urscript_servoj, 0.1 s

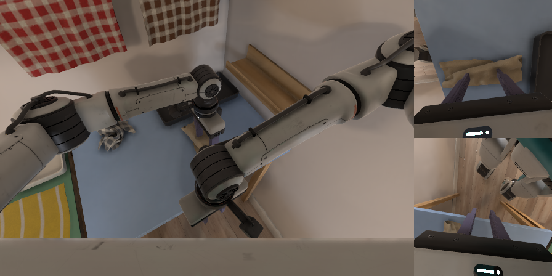R joints 87 10 -111 124 75 -74 85, 248 -14 72, 0 0 -100, -53 85 0, 40. L joints 67 8 -83 72 68 -86 4, 485 4 36, 0 0 -100, 86 51 0, 80. Torso joints 376. Base. Head 0 56. Camera 141 0 573, 56 0 -83, 0 -100 0
servoj([1.5229, 0.1828, -1.9379, 2.1674, 1.3141, -1.2931, 1.4753]) # right
rq_move(176) # right
servoj([1.1738, 0.1363, -1.4562, 1.2578, 1.1800, -1.5034, 0.0773]) # left
rq_move(95) # left
set_torso([0.376])
set_base([0.000, 0.000, 0.0000])
set_head([0.0004, 0.9758])

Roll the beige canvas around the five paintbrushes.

servoj([1.1705, 0.1404, -1.4571, 1.2624, 1.1786, -1.5014, 0.0786]) # left
set_base([0.000, 0.000, -0.0002])
